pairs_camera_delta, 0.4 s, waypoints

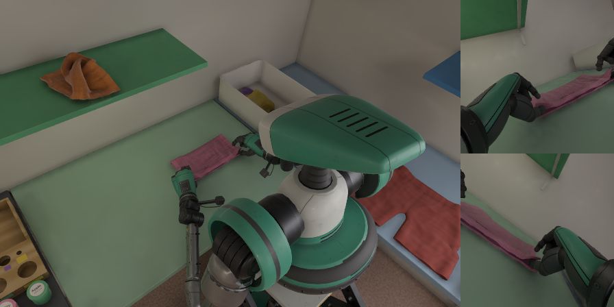R 26 -22 1383, -62 14 77, -50 -83 -24, 9, tips 15 30 124, 15 64 125, 7 44 75, -10 40 66, -21 39 59. L -146 78 1266, -3 -11 99, 31 94 12, 8, tips 15 -30 124, 15 -63 126, 6 -44 74, -10 -40 66, -21 -39 60. Base. Camera 1015, 9 -68 -72

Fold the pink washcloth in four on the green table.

R: position x=+12 y=+4 z=-9 grip=+6 thumb thumb_x=+0 thumb_y=-5 thumb_z=+0 index index_x=+0 index_y=+5 index_z=+0 middle middle_x=+0 middle_y=+0 middle_z=+0 ring ring_x=+0 ring_y=+0 ring_z=+0 little little_x=+0 little_y=+0 little_z=+0 | L: position x=+7 y=+7 z=-12 grip=+6 thumb thumb_x=+0 thumb_y=+3 thumb_z=+0 index index_x=-1 index_y=-4 index_z=+0 middle middle_x=+0 middle_y=+0 middle_z=+0 ring ring_x=+0 ring_y=+0 ring_z=+0 little little_x=+0 little_y=+0 little_z=+1 | base forward=+0 left=+0 turn_left=+0.0
